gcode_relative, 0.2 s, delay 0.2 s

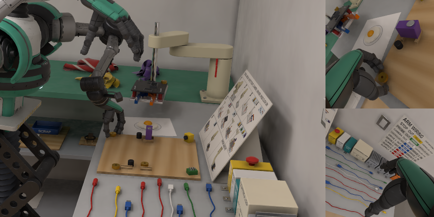R 393 -472 456, 0 0 -100, 100 0 0, 96, tips 15 -12 123, 21 106 124, 4 106 125, -13 107 122, -28 104 102. L 318 171 24, 0 0 -100, -52 -86 0, 38, tips 15 -21 124, 23 -73 125, 6 -73 125, -10 -40 66, -22 -39 59. Base. Camera 566 -1638 713, -4 95 -31, 99 7 8

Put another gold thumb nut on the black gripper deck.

T2 G91 G1 X0.0 Y0.0 Z0.0 A0.0 B0.0 C0.0 S25.9
T2 M100 (thumb) 0.1 -1.7 0.0
T2 M100 (index) 0.0 3.6 0.0
T2 M100 (middle) 0.0 3.6 0.0
